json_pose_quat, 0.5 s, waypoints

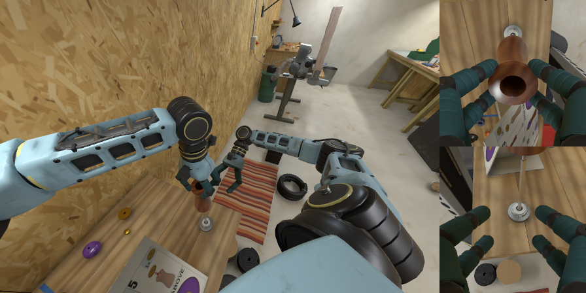R 366 -246 159, -32 75 -58, 92 40 0, 45, tips 19 -30 131, 19 31 131, -19 30 131, -19 -30 131. L 338 -139 298, 0 0 -100, -90 -44 0, 29, tips 19 23 130, 19 -22 130, -19 -24 130, -19 24 130. Base. Camera 121 -52 664, 59 -43 -68, -59 -81 0
{"right": {"position": [0.366, -0.246, 0.159], "rotation": [0.384, -0.486, -0.743, -0.253], "gripper": 0.045, "thumb": [0.019, -0.030, 0.131], "index": [0.019, 0.031, 0.131], "middle": [-0.019, 0.030, 0.131], "ring": [-0.019, -0.030, 0.131]}, "left": {"position": [0.338, -0.139, 0.298], "rotation": [0.001, -0.849, 0.529, -0.001], "gripper": 0.029, "thumb": [0.019, 0.023, 0.130], "index": [0.019, -0.022, 0.130], "middle": [-0.019, -0.024, 0.130], "ring": [-0.019, 0.024, 0.130]}, "base": [0.000, 0.000, 0.000]}

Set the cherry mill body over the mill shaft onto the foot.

{"right": {"position": [0.366, -0.247, 0.159]}, "left": {"position": [0.338, -0.140, 0.226], "rotation": [0.005, -0.849, 0.529, 0.004], "gripper": 0.014, "thumb": [0.018, 0.012, 0.127], "index": [0.021, -0.005, 0.124], "middle": [-0.017, -0.004, 0.123], "ring": [-0.017, 0.004, 0.123]}}
